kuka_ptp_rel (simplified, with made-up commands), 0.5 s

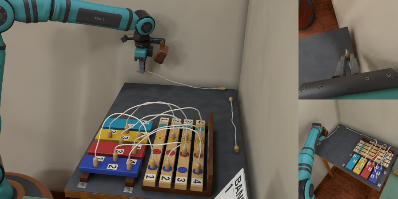R joints 3 9 96 12 71 34, 765 4 85, 10 20 -98, 64 74 21, 12. Base. Camera 45 -1278 642, 46 78 -43, 86 -51 0

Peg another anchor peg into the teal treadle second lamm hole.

PTP_REL {A1 3.67, A2 -7.65, A3 5.39, A4 -13.98, A5 -6.55, A6 11.75}
GRIP(0.3)
